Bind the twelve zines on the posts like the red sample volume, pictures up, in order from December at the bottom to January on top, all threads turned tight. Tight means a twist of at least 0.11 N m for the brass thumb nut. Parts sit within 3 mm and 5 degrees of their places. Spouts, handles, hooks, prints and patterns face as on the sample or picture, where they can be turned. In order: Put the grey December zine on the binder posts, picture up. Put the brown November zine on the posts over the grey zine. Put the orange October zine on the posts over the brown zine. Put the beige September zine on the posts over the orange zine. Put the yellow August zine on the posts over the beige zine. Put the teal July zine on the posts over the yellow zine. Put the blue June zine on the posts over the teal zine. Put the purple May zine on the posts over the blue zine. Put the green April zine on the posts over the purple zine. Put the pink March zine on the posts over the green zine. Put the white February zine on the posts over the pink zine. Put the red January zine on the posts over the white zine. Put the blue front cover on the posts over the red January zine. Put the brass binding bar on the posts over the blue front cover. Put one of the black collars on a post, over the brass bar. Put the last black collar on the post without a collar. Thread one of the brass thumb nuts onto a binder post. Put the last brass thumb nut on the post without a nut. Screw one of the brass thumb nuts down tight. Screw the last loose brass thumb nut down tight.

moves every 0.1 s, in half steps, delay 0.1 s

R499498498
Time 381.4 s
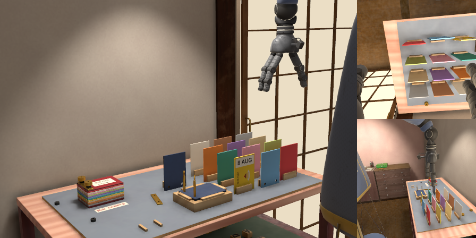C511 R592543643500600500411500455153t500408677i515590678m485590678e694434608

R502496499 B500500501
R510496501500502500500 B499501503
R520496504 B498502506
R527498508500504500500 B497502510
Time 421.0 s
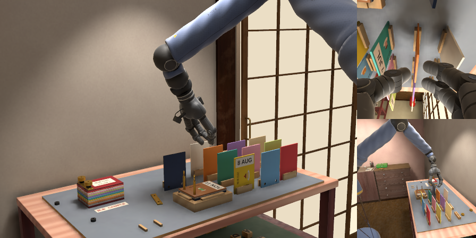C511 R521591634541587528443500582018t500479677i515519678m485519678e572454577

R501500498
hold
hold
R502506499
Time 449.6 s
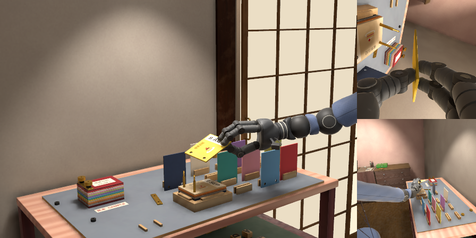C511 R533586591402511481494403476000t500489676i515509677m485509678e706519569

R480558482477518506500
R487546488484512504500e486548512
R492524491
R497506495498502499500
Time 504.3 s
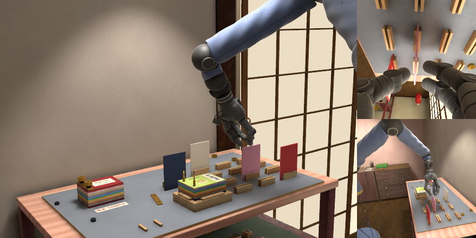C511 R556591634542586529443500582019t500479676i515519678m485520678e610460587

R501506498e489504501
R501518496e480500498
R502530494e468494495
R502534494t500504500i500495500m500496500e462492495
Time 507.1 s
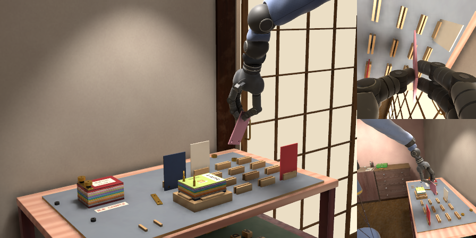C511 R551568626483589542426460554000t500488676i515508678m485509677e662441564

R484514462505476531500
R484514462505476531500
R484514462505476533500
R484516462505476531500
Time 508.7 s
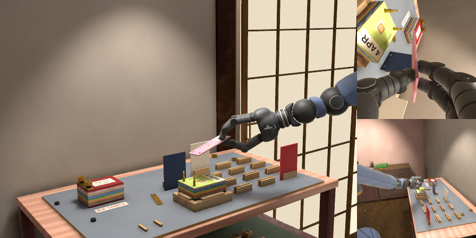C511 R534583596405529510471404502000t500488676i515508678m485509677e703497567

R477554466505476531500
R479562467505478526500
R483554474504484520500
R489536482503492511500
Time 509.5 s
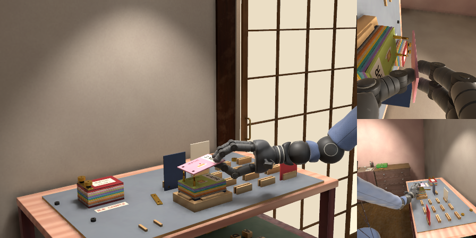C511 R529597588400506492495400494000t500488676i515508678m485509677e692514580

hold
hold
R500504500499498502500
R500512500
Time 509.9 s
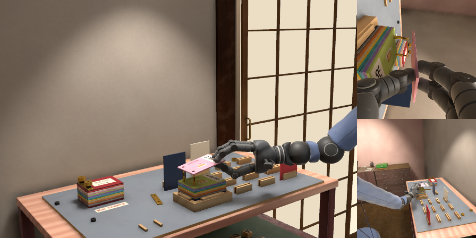C511 R529598588400505492495400494000t500488676i515508678m485509677e691515580

R500518500499498502500
R499516498e491520508
R499514498501500496500e494510505
R499510498505500491500
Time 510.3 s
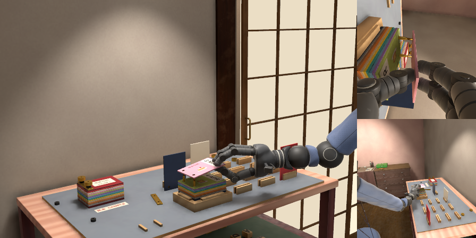C511 R528601588401504491496400495000t500488676i515508678m485509677e690517581

R499504496510500486500
R497496495513500485500
R497494495508500488500
hold
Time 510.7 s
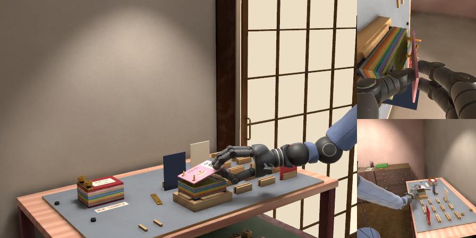C511 R528603588401514491487402488000t500488676i515508678m485509677e691512580

hold
hold
R499502498t500516493i500487494m500488495
R499504498t500505498i500495498m500496498
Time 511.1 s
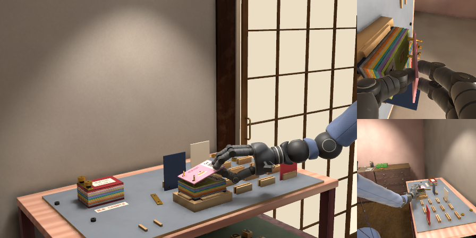C511 R528603588402515491486402488000t500488676i515508678m485509677e691511580

Rt500499500i500501500m500501500
R499498498t500498500i500502500m500502500
R500498500501502498500t500497500i500503500m500503500
R505500504501504496500t500496500i500504500m500504500
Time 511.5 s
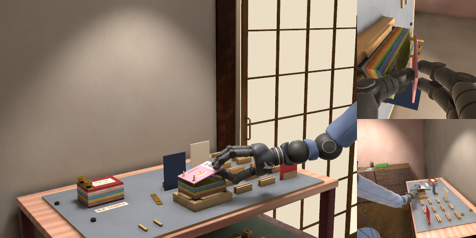C511 R528603588402516492485402488003t500485676i515511678m485511677e691511580

R512502508502506494500m500504500
R517504511502508494500
R517504511500510494500
R516506511500510494500
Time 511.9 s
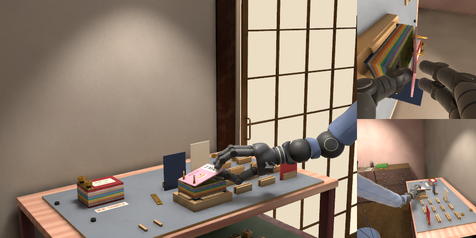C511 R531605590402519496481403488010t500482676i515514678m485514677e693509578

R512506508500508494500
R509508505500506494500
R509514505500506494500
R509518505501506496500
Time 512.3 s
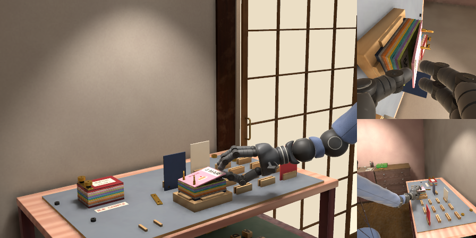C511 R534606592403524502476403490009t500483676i515514679m485515677e694508577

R515502498501504496500
R521480494499504496500t500495500i500506499m500504500
R516450496497510489500t500497500
R503432503496518480500t500498501i500505500e532442462
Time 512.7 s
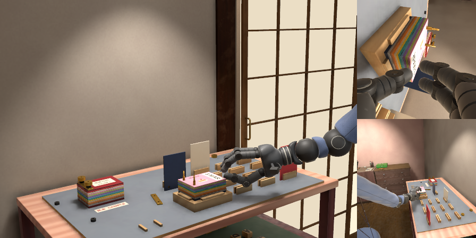C511 R537606592404527505472404491013t500481676i515516678m485516677e698503573

R493426510495524474500m500502501
R489430516494524471500
R484438520494524471500
R482448526494524471500m500501500
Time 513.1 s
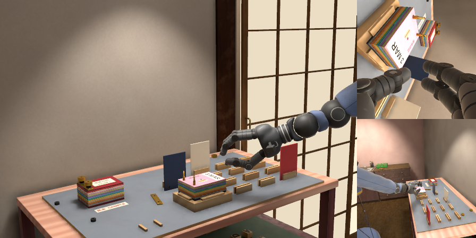C511 R536592595413545519454411501018t500480677i515520678m485519678e699487567

R479460529494526471500t500499500
R477470535494526471500
R473480540494526471500
R472488544494524471500
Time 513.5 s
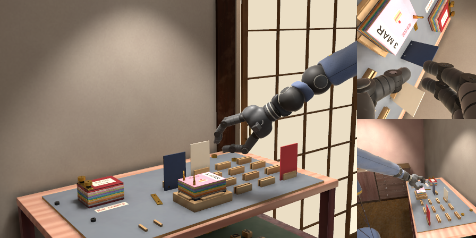C511 R532584604431564532437424517019t500479677i515520678m485520678e688476571

R472494546496524472500
R472496546496526472500
R471496548494526471500
R471496548495526469500
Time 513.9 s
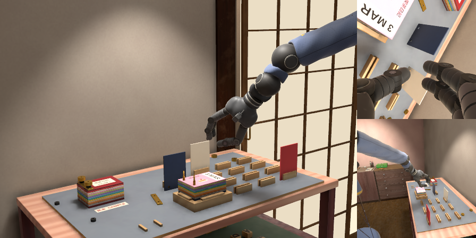C511 R527584613449576539428437529019t500479677i515520678m485520678e669473581

R472498546496526470500
R472498544496526472500
R475498541495522475500e406576557
R479498535496520478500e415592554
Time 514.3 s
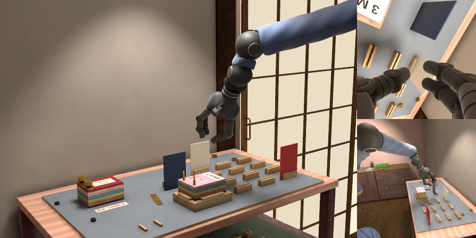C511 R522583625474587543424455546019t500479677i515520678m485520678e648482593

R485500531497518480500
R489500524497514482500e433558530
R493500517498510487500e443526516
R495500511499508489500e453508509
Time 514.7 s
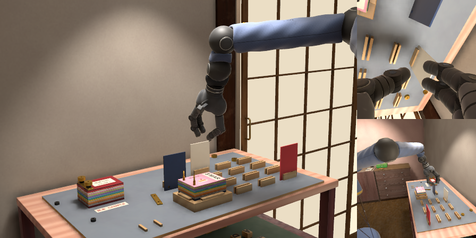C511 R519583630488590542424464555019t500479677i515520678m485520678e635493599

R496498513501508490500e455496505
R495498515498508491500e454484501
R494498515498508491500e455472497
R492498514498508491500e452466494
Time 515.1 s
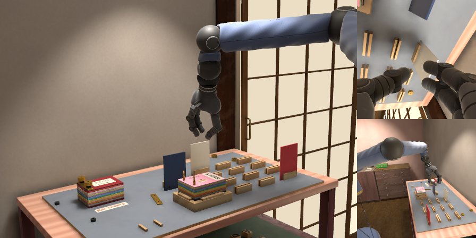C511 R518584634497591542425470559019t500479677i515520678m485520678e625489599

R491496516498510491500e444462492
R491494516499510489500e439456488
R490496518497510489500e436454485
R490496518497510489500e432456484
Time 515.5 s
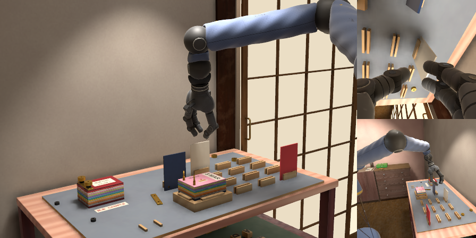C511 R516584637507591541428477565019t500479677i515520678m485520678e613478596

R489496522497510489500e421454478
R486498525498512487500e402454473
R486498527496514484500e391458467
R485502529497516482500e381470466
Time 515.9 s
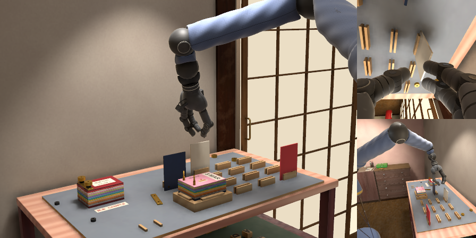C511 R513584643519591537432485572019t500479677i515520678m485520678e594467590

R486512527497516482500e375484465
R486520527497516482500e369500463
R489524522498514485500e377508463
R492524514498512487500e393514466
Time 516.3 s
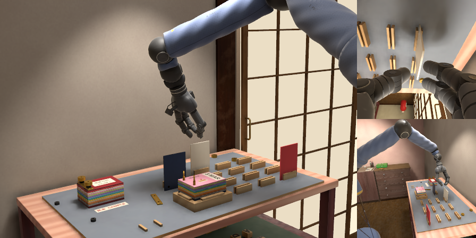C511 R510588649535588531440496580019t500479677i515520678m485520678e569465582

R496516507498506491500e426514476
Re464512489
R505496497502500501500
hold
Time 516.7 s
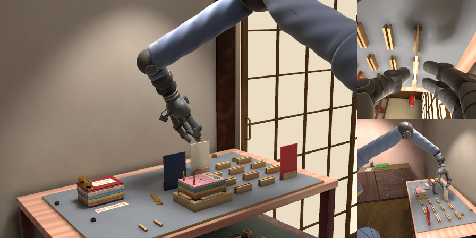C511 R509591651541586528443500582019t500479677i515520678m485520678e560465579

hold
R501504498
R499514496e478512498
R501526496e469510491
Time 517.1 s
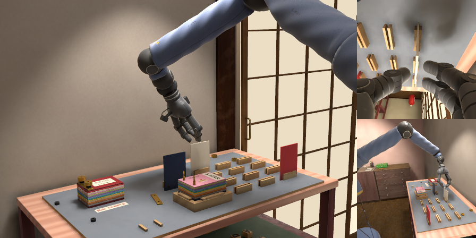C511 R509592650541586529443500582019t500479677i515520678m485520678e559465578

R502534494t500501500i500499500m500499500e469516493
R502534494t500505500i500495500m500495500e477526501
R503528497e485526508
R502518499t500505500i500495500m500495500
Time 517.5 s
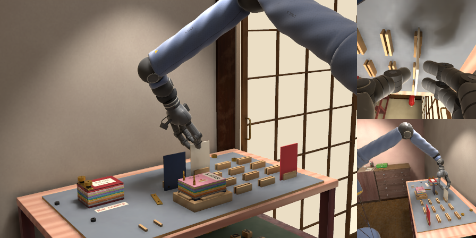C511 R509599650542586529443500582014t500481677i515518678m485518678e556467578

Rt500505500i500494500m500495500
Rt500505500i500495500m500495500
Rt500505500i500494500m500495500
Rt500505500i500494500m500494500
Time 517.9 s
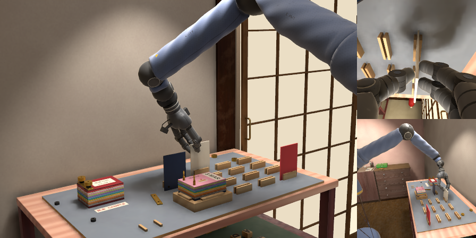C511 R509601650541586529443500582003t500487677i515512678m485512678e556468578

Rt500505497i500496498m500496498
R502486499t500514493i500490495m500490495
R503470497t500521488i500484491m500484492
R503444497499500502500t500522488i500483491m500484492
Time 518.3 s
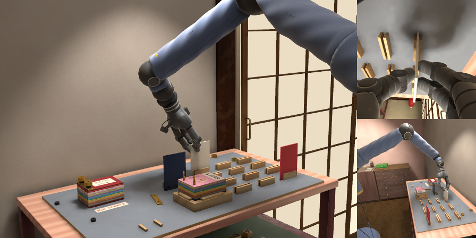C511 R509600650541586529443500582000t500488676i515510678m485510678e557466578

R503420497501498502500t500522489i500483492m500483492
R501402496500496506500
R502392494502494509500
R504388495503490511500e554446487
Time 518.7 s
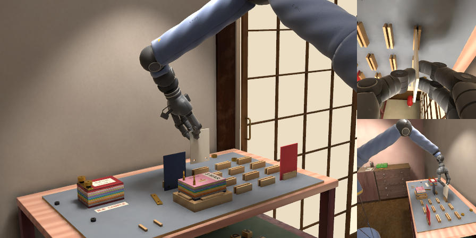C511 R509583650537588530441497581000t500489676i515509678m485510678e566456576

R504386493502490513500e561444485
R506402487504488516500e569446485
R511432478503486518500e577448485
R513454470504484520500e580450482
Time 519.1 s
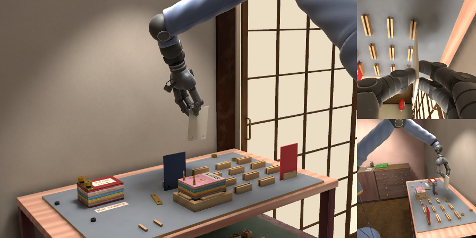C511 R510563648525590535435489575000t500489676i515510678m485510678e583442572

R513474462504482522500e587454482
R515494456505480525500e594462484
R519508451504478528500e598468485
R520514447504478530500e599470482
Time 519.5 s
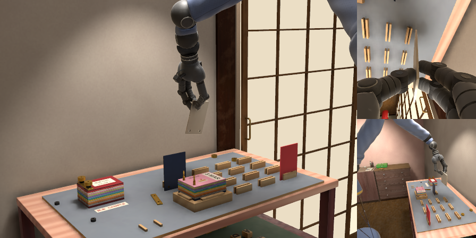C511 R512560641505591540429475565000t500489676i515510678m485510678e603432567

R522514448505478531500e604484487
R521514450504478528500e613510507
R518514453504478528500e620530519
R518514455504478528500e618540523
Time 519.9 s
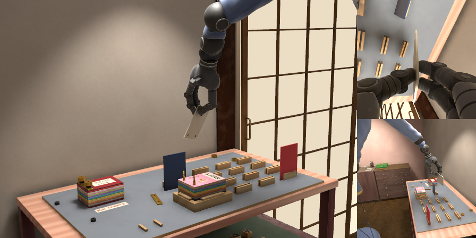C511 R515563631479588542426458552000t500489676i515510678m485510678e626431565

R518514453504478528500e602528507
R519514451504478528500e585516494
R519512449504478528500e590528498
R519514449505476531500e605552511
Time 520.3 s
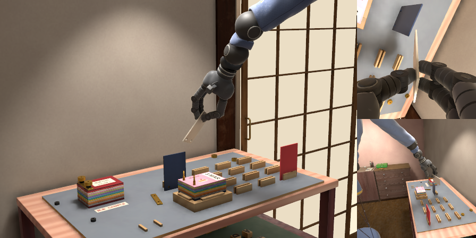C511 R519567620453579540430439537000t500489676i515510678m485510678e646435564

R521516450505476531500
R521518450505476531500
R519518449505476533500
R519518449505476533500
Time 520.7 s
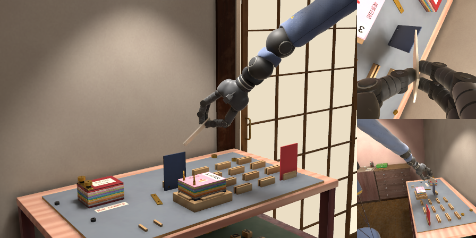C511 R521570611433566534438425525000t500489676i515510678m485510678e668448566

R519516449505476531500e571574513
R517518449505474531500e546560514
R517518451505474531500e534560519
R518520453507476531500e531570524
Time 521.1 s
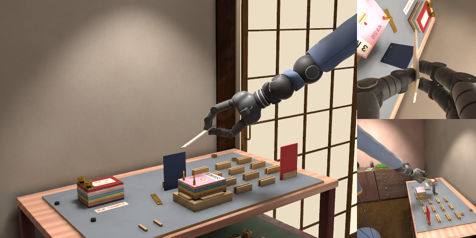C511 R525574600415548522453412512000t500489676i515510678m485510678e679461568

R518520453507476533500
R515532456505476533500
R513544464505476533500
R507564475505476531500
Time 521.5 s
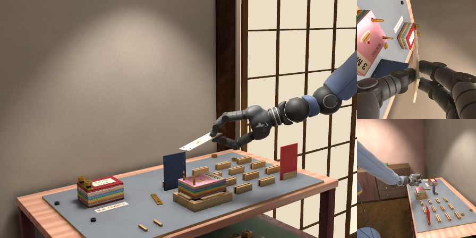C511 R528580591404526509474404502000t500489676i515510678m485510678e683478576

R505580485505476531500
R501574490505480525500
R500558494503486518500
R499530496502492509500
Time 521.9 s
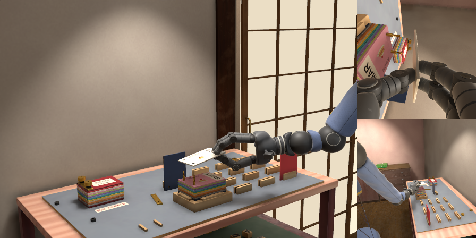C511 R529594588400507494493400495000t500489676i515510678m485510678e673497587

R501512496
hold
hold
hold
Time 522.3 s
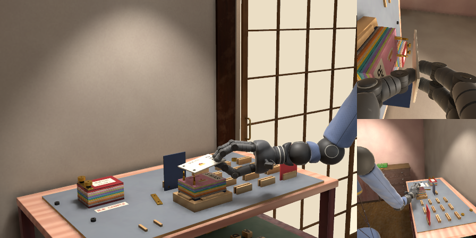C511 R529597587400505492495400495000t500489676i515510678m485510678e672499589

R498506499502502499500
R498512499504502499500
R499516498504502499500
R499516498503502497500
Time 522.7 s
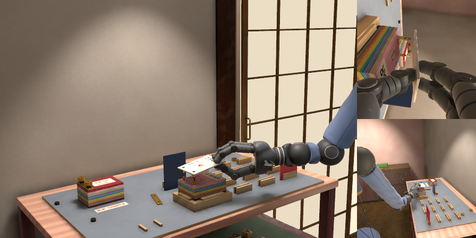C511 R528599588400506493495400493000t500489676i515510678m485510678e670500590

R499508498508502488500
R497498495515500479500
R499492496513500485500
R499494496506500493500
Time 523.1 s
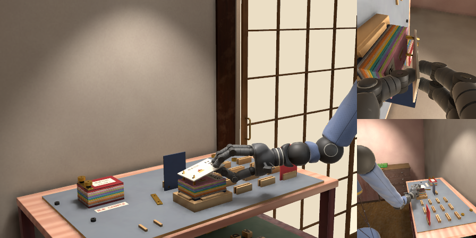C511 R528601587401516494485402485000t500489676i515510678m485510678e672495587

R501498498
hold
hold
hold
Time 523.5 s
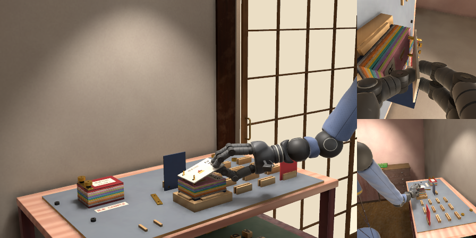C511 R528601587402517494484402485000t500489676i515510678m485510678e672494587

hold
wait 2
R501500496t500511495i500491496m500491496
R501502496t500501500i500499500m500499500
Rt500499500i500501500m500501500
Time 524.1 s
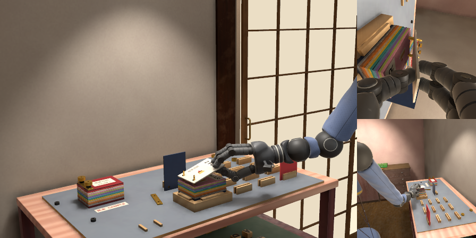C511 R528602587402517494484402485000t500489676i515510678m485511678e672494587

Rt500497500i500502500m500503500
R502498501501502498500t500497499i500503499m500504499
R507498504499504496500t500495500i500505500m500505500
R514502508500506494500t500495500i500505500
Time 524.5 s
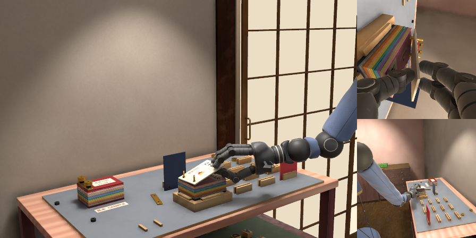C511 R529602588402518496483403485007t500485676i515514678m485514678e672494587

R517504511500508494500
R517504511500510494500
R516504511500508494500
R514504508502508494500
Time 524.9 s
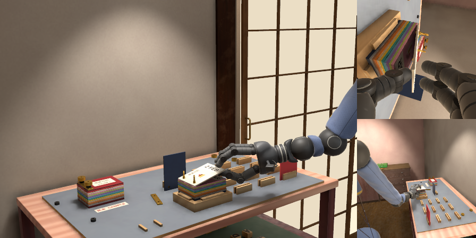C511 R532604591403523501477403487013t500481676i515517678m485516678e674491585

R510506507502506494500
R509514505500506494500
R510518503499506496500t500498500i500502500m500503500
R518502495499506496500t500497501
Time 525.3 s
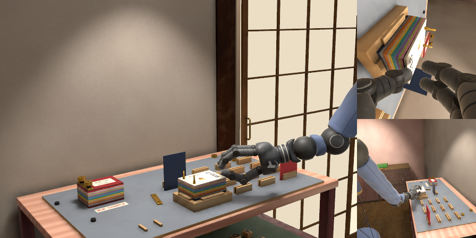C511 R534607592404526506473404488013t500482675i515518678m485517678e674490585

R526478491499504496500i500502500
R527448493498512487500
R524430503496520478500
R521424506494526471500e536392429
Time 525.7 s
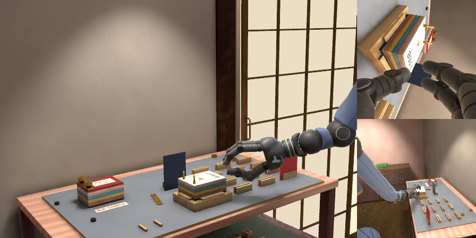C511 R540599592407535514464407492018t500479677i515519678m485519678e680477577

R520430510492526471500
R522440517492526471500
R527452523495526469500
R532464526495526469500
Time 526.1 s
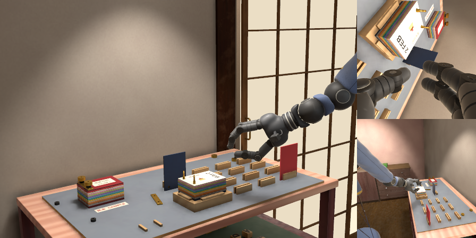C511 R545587596421555528445417506018t500479677i515519678m485519678e681454562

R536476527492526471500
R541486531492526471500
R544492534495528469500
R544494536495528469500e424432475
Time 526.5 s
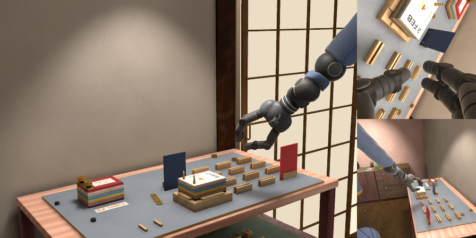C511 R554584603441571538431431522018t500479677i515519678m485519678e669434553

R544496536492526471500e452462488
R543496538492526471500e479490502
R545496538493528469500e489508517
R545496537493528469500e484516526
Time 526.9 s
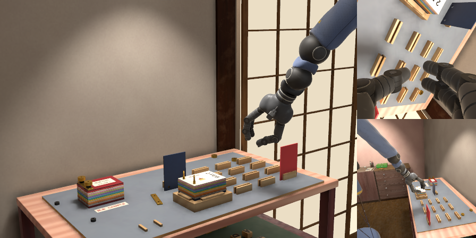C511 R564584612465583543424448539018t500479677i515519678m485519678e663429551

R545496537495528469500e481524536
R544496536495528469500e478534546
R544498536493528469500e475544557
R545500538493528469500e462540558
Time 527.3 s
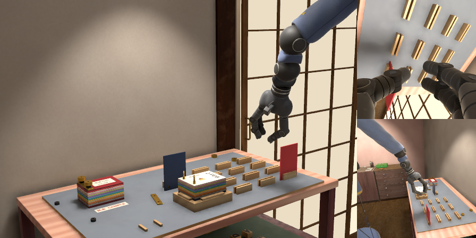C511 R574583620492590543425466557018t500479677i515519678m485519678e661434558

R545500538493526469500e433520549
R544502536493526469500
R544504536493528469500
R540518535495528469500
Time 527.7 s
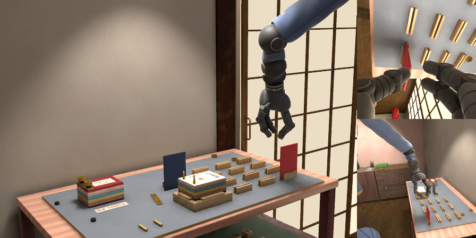C511 R584583628520591537432486572018t500479677i515519678m485519678e646436566

R536530532495526469500
R527536523495520475500
R519532512496514484500
R512518502
